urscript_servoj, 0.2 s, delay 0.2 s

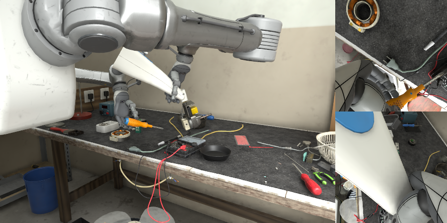R joints 73 47 -62 107 91 -80 27, 586 -84 225, -42 -19 -89, 56 72 -41, 3, tips 18 43 130, 25 66 133, 6 59 131, -11 66 129. L joints 57 49 -66 90 -75 74 -62, 518 53 134, -35 -86 -38, 3 -41 91, 16, tips 16 -33 134, 25 -62 135, 7 -67 135, -11 -66 130. Torso joints 676. Camera -220 -582 389, 82 53 -22, 54 -84 -1
servoj([1.2772, 0.8246, -1.0854, 1.8621, 1.5870, -1.3958, 0.4629]) # right
rq_move(247) # right
set_thumb([0.018, 0.043, 0.130]) # right
set_index([0.025, 0.066, 0.133]) # right
set_middle([0.006, 0.059, 0.131]) # right
set_ring([-0.011, 0.066, 0.129]) # right
servoj([1.0022, 0.8612, -1.1536, 1.5696, -1.3050, 1.2887, -1.0814]) # left
rq_move(216) # left
set_thumb([0.016, -0.033, 0.134]) # left
set_index([0.025, -0.062, 0.135]) # left
set_middle([0.007, -0.067, 0.135]) # left
set_ring([-0.011, -0.066, 0.130]) # left
set_torso([0.676])

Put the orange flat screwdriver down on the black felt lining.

servoj([1.2483, 0.9612, -1.0645, 1.8759, 1.6368, -1.3946, 0.3413]) # right
rq_move(255) # right
set_thumb([0.009, 0.066, 0.119]) # right
set_index([0.024, 0.056, 0.130]) # right
set_middle([0.007, 0.056, 0.130]) # right
set_ring([-0.010, 0.059, 0.127]) # right
servoj([1.1491, 0.8241, -1.2741, 1.5633, -1.5030, 1.3853, -0.9661]) # left
rq_move(252) # left
set_thumb([0.009, -0.071, 0.116]) # left
set_index([0.023, -0.049, 0.129]) # left
set_middle([0.006, -0.050, 0.127]) # left
set_ring([-0.010, -0.060, 0.128]) # left
